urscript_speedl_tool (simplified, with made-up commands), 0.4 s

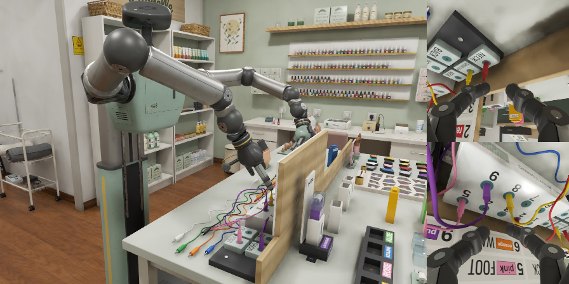R 173 333 871, 53 85 5, -9 0 100, 20, tips 0 -20 145, 23 103 129, 0 18 147, -23 102 129. L 422 349 1211, 14 82 -55, 97 0 25, 19, tips 0 19 145, 23 -100 131, 0 -17 147, -23 -98 133. Base. Camera 1323, 0 23 97, 100 -1 0

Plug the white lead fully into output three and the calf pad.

right: speedl(in_tool([0.151, -0.039, -0.099, -0.16, 0.33, -0.58]), a=5)
right: rq_move(215)
right: set_thumb([0.000, 0.000, 0.000])
right: set_index([0.000, 0.000, 0.000])
right: set_middle([0.000, 0.000, 0.000])
right: set_ring([0.000, 0.000, 0.000])
left: speedl(in_tool([0.041, -0.132, -0.048, 0.14, 0.35, 0.49]), a=5)
left: rq_move(217)
left: set_thumb([0.000, 0.000, 0.000])
left: set_index([0.000, 0.000, 0.000])
left: set_middle([0.000, 0.000, 0.000])
left: set_ring([0.000, -0.003, -0.004])
set_base([0.000, 0.000, 0.000])
